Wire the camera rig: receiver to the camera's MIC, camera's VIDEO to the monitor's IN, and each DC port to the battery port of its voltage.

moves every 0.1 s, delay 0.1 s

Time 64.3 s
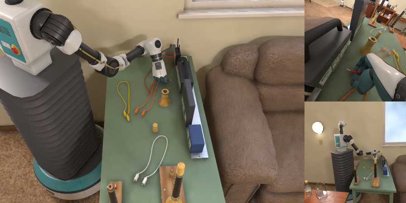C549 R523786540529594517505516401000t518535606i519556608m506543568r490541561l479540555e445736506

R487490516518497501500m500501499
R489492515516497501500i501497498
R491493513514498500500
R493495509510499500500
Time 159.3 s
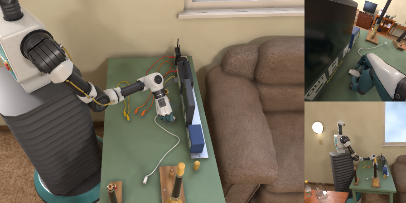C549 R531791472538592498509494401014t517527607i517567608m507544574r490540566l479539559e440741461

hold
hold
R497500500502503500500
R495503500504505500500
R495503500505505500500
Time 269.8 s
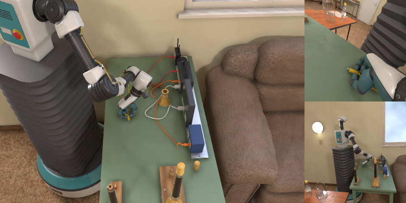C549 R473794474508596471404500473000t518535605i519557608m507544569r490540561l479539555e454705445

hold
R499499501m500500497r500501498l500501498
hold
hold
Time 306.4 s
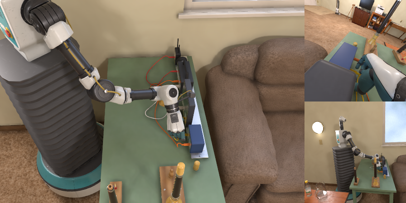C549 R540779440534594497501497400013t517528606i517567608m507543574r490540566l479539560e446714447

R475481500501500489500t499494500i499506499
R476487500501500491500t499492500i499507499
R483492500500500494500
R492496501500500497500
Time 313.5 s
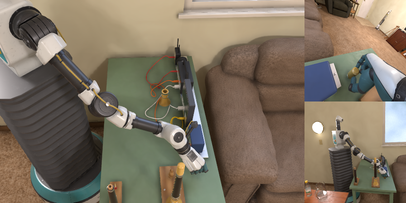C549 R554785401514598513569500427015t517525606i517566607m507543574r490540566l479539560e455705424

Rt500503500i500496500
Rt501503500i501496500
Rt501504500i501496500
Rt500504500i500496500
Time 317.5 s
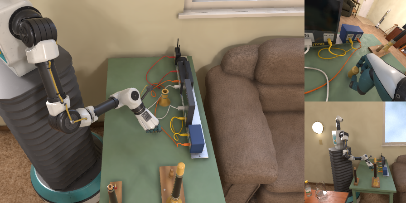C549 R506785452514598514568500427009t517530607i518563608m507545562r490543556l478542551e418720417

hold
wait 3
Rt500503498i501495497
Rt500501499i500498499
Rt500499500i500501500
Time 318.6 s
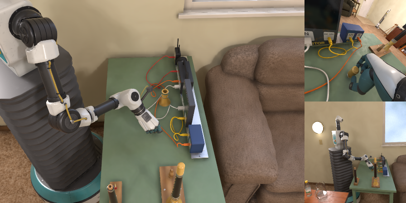C549 R506786452514598514568500427022t517521607i517571608m507544565r490542557l478541553e418720417

Rt500496499m500499509r500498504
Rr500497504l501498503
Rm500501504r500498504l501498503
R499497501m500500503l501499503
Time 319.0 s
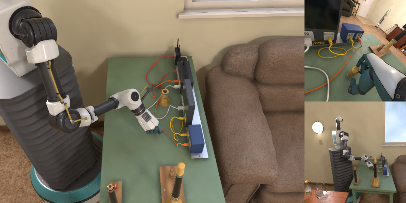C549 R506785452514598514568500427025t517519607i516575608m507544573r490539563l479539557e418720417

R500488500
R499477500r500501502l500500502
R494464500
R486456500
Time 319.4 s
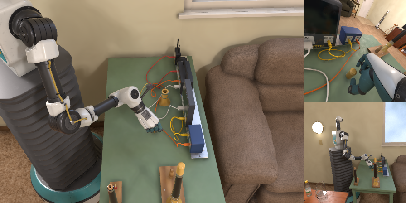C549 R505777451515598514568500427025t517519607i516575608m507543574r490540565l479539559e419717413

R477454499l500500501
R471457499
R470463500
R474469500
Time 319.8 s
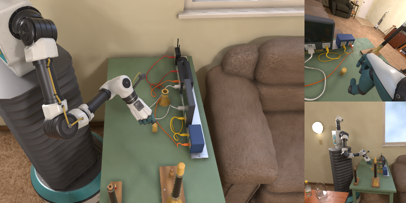C549 R494759450515598514568500427025t517519607i516575608m507543574r490540566l478539560e419708400

R481476501
R488483501
R493491502
hold
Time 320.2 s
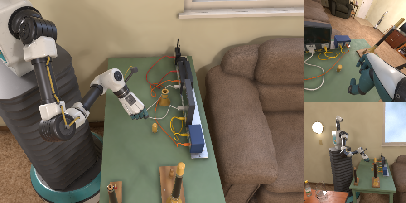C549 R489753450514598514568500427025t517519607i516575608m507543574r490540566l478539560e420702395

hold
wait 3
R501500502
R502501502
hold
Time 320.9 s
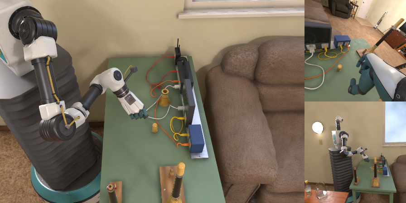C549 R489754450514598514568500427025t517519607i516575608m507543574r490540566l478539560e420703395

hold
hold
hold
hold
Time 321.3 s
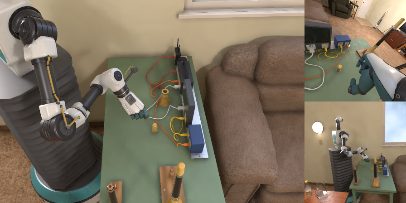C549 R489754450514598514568500427025t517519607i516575608m507543574r490540566l478539560e420703395

R500499502
hold
hold
hold
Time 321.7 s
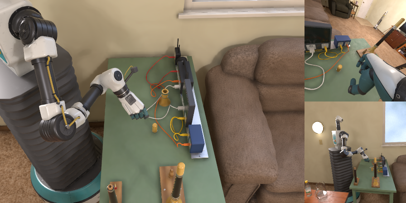C549 R489754450514598514568500427025t517519607i516575608m507543574r490540566l478539560e420703395

done
